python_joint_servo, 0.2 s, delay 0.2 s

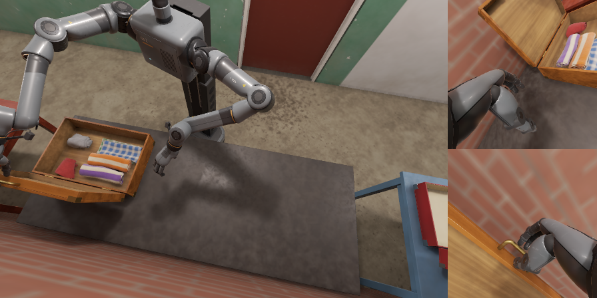R joints 102 38 -107 56 75 -25 42, 866 -117 1273, 42 -5 -91, 87 31 39, 28, tips 16 24 124, 25 69 125, 6 69 125, -15 69 121. L joints 30 93 -62 137 26 -42 70, 480 236 1037, 4 0 -100, -97 23 -4, 78, tips 17 0 124, 28 -94 125, 6 -94 125, -17 -94 121. Torso joints 793. Base. Camera 635 623 1999, -35 -18 -92, -52 85 3
right.servo_j([1.777, 0.665, -1.860, 0.976, 1.309, -0.443, 0.734])
right.gripper.move(0.028)
right.move_thumb(0.016, 0.024, 0.124)
right.move_index(0.025, 0.069, 0.125)
right.move_middle(0.006, 0.069, 0.125)
right.move_ring(-0.015, 0.069, 0.121)
left.servo_j([0.529, 1.630, -1.083, 2.390, 0.455, -0.731, 1.226])
left.gripper.move(0.078)
left.move_thumb(0.017, 0.000, 0.124)
left.move_index(0.028, -0.094, 0.125)
left.move_middle(0.006, -0.094, 0.125)
left.move_ring(-0.017, -0.094, 0.121)
torso.move(0.793)
base.move(0.000, 0.000, 0.000)

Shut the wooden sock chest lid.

right.servo_j([1.757, 0.643, -1.856, 0.939, 1.314, -0.430, 0.718])
left.move_thumb(0.017, 0.001, 0.124)
